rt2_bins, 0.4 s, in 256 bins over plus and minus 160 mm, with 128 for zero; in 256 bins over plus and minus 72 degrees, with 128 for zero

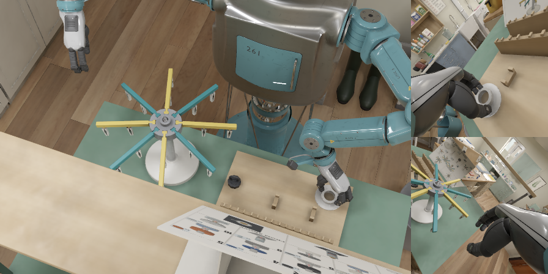R 426 -420 333, 0 0 -100, 94 34 0, 44, tips 15 17 124, 22 76 125, 4 76 125. L 410 297 27, 1 0 -100, -34 -94 0, 40, tips 15 -20 124, 21 -76 125, 4 -73 125. Base. Camera 1098 232 1400, -46 -21 -86, -38 92 -2

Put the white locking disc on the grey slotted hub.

0 128 128 128 128 128 128 139 128 128 128 128 128 128 128 128 128 128 126 149 128 129 127 192 128 122 127 128 132 127 129 130 127 128 128 128
